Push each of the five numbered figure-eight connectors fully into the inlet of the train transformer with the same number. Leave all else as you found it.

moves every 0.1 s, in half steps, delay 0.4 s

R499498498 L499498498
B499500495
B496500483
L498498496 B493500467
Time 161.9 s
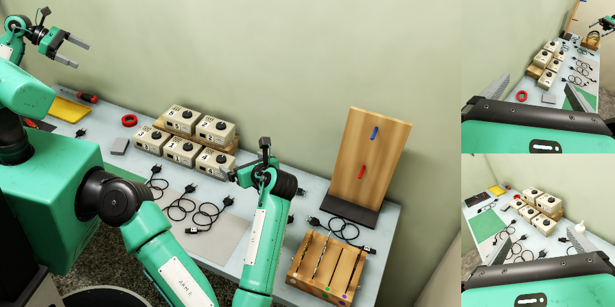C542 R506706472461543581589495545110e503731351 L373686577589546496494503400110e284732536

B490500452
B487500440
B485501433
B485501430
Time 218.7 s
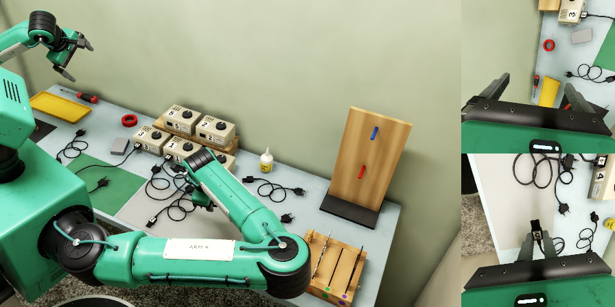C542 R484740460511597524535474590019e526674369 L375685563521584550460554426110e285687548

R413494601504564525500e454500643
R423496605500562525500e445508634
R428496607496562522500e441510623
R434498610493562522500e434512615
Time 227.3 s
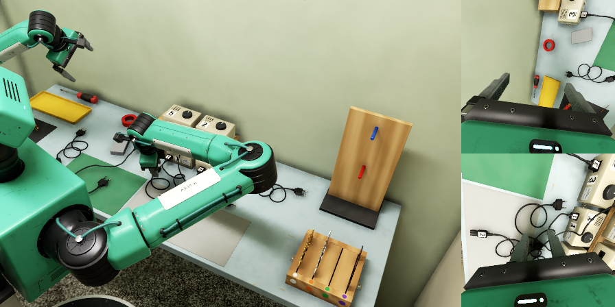C542 R441742495503597525497475597037e513671428 L375686563521584550460554426110e285687548

R501534434481434494500
R502540431485438497500
R503544433487446500500
R501536447491460500500
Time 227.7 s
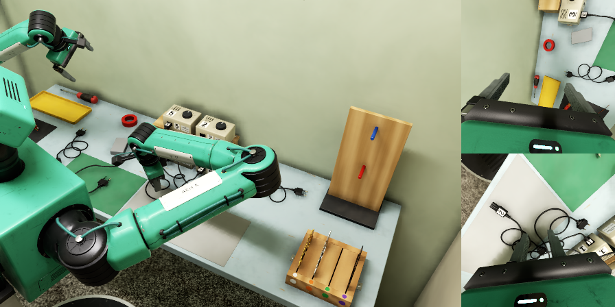C542 R442747483501599513449489586037e515672425 L375686563521584550460554426110e285687548

R502524465496476500500
R499512482497488499500
hold
hold
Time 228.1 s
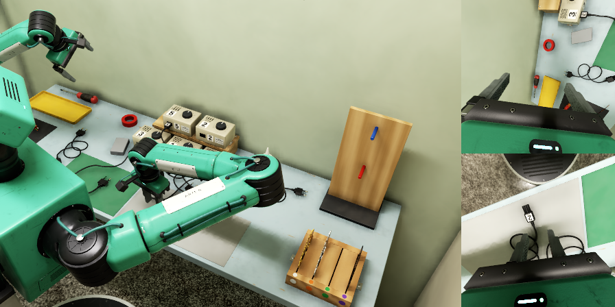C542 R442755469500600502417499555037e517676421 L375686563521584550460554426110e285687548

hold
R497506499501502502491
R496516497e495508507
R496526497500502500500
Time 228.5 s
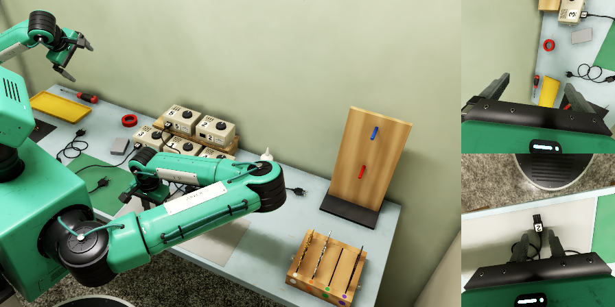C542 R442759465501600500411501545037e518678420 L375686563521584550460554426110e285687548

R497530499
R499524498
R501514497
R501506497
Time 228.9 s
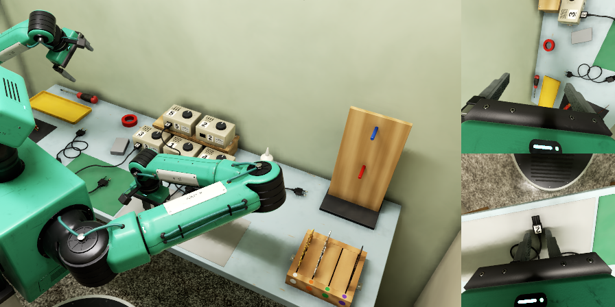C542 R441761465500600500411500546028e518679421 L375686563521584550460554426110e285687548

hold
hold
R501498497500500500471
hold
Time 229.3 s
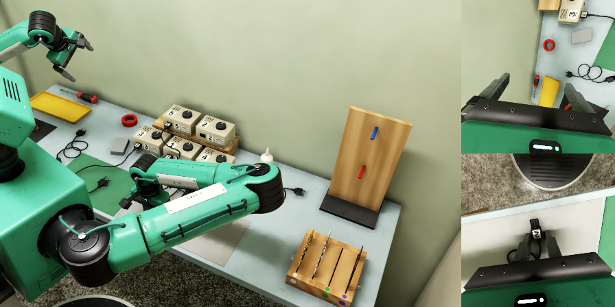C542 R441766465500600500411500546028e518682422 L375686563521584550460554426110e285687548

hold
hold
hold
hold
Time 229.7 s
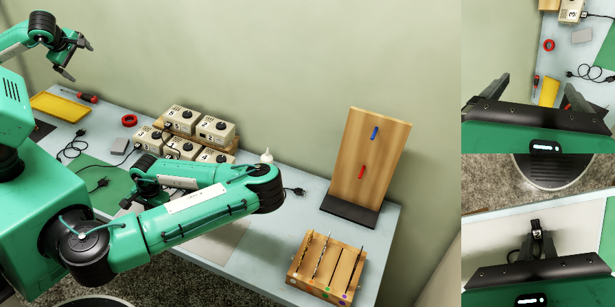C542 R441766465500600500411500546019e518683422 L375686563521584550460554426110e285687548

R502484504503512501500
R505466509504526500500
R509440518509544500500
R511424526513560500500
R513426532517568502500e501462481
R516440534515570503500e502466483
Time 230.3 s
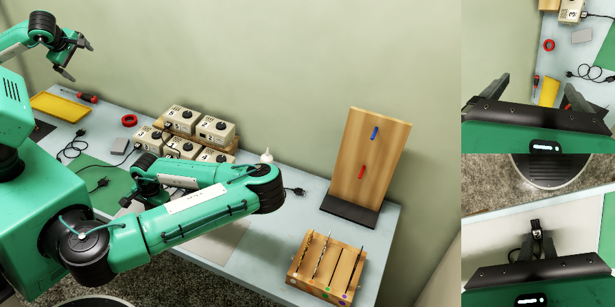C542 R441764466500600501414500552019e518682422 L375686563521584550460554426110e285687548

R518454538516570505500e501478488
R518464538517570507500e503490489
R518472538518570508500e502496492
R519480540516570509500e503500496
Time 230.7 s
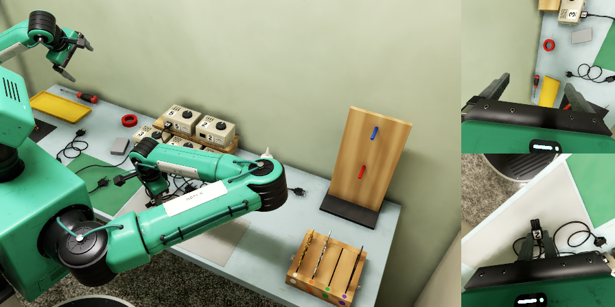C542 R444750472502600510444493583019e518675418 L375686563521584550460554426110e285687548

R517482541516568512500e502504499
R517484541514568513500e498506505
R519486540510570515500e498508508
R520486541509570516500e495506512
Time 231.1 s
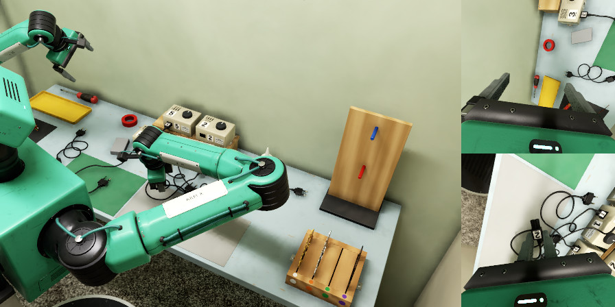C542 R448743480504598520493481598019e519672416 L375686563521584550460554426110e285687548

R518488542507570517500e494506514
R518488542502570517500
R521492543498570517500
R523494547498568517500
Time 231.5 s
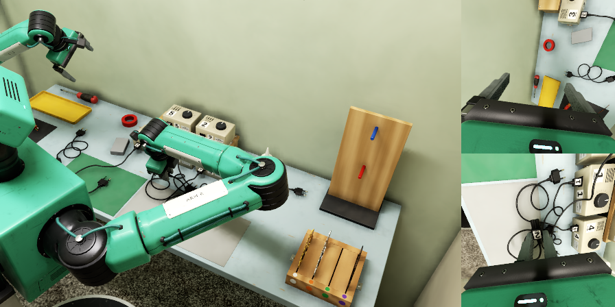C542 R452740490505597525544475587019e519672417 L375686563521584550460554426110e285687548

R524498553495568516500
R527502558492568515500
R529506562491568514500e478506544
R532508564490566510500
